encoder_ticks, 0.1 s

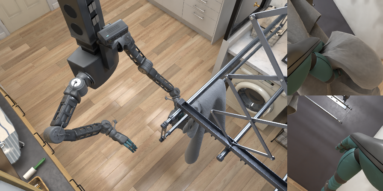R joints 90 80 -142 134 -39 -67 121, 445 -323 1198, 61 -6 -79, 79 -6 61, 96, tips 15 -12 123, 21 106 124, 4 107 126, -13 107 121. L joints 24 7 -2 29 -75 48 60, 589 174 910, 38 -40 -84, -60 59 -55, 9, tips 19 -36 123, 20 -64 122, 3 -56 129, -12 -58 121. Torso joints 656. Base. Camera 870 -729 2785, -30 43 -85, 85 52 -4
3073,2963,431,3570,1609,1288,3425,96,15,-12,123,21,106,124,4,107,126,-13,107,121,2325,2130,2024,2379,1191,2593,2726,9,19,-36,123,20,-64,122,3,-56,129,-12,-58,121,656,0,0,2048

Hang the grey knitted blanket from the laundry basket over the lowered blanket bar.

3073,2963,431,3570,1609,1288,3425,96,15,-12,123,21,106,124,4,107,126,-13,107,121,2319,2134,2011,2408,1181,2583,2760,0,21,-74,101,20,-56,121,5,-33,117,-12,-54,120,656,0,0,2048
